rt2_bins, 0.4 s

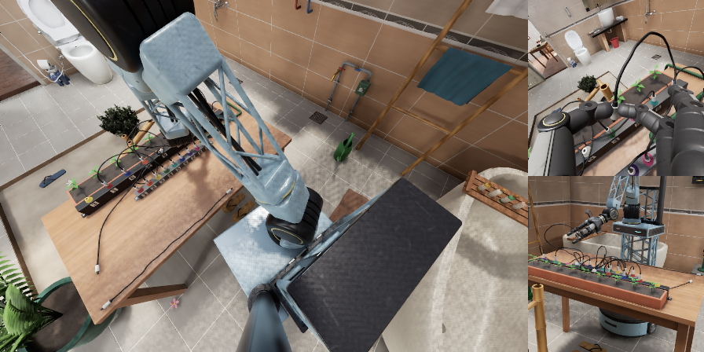R 779 91 243, 90 -16 -41, -32 -88 -35, 5, tips 0 -17 158, 30 95 177, 0 12 161, -30 95 176. Base. Camera -8 164 831, 39 -30 -87, -61 -79 0

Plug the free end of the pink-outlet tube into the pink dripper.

0 168 109 68 70 125 139 255 128 128 128 128 128 128 128 128 128 128 128 128 128 128 128
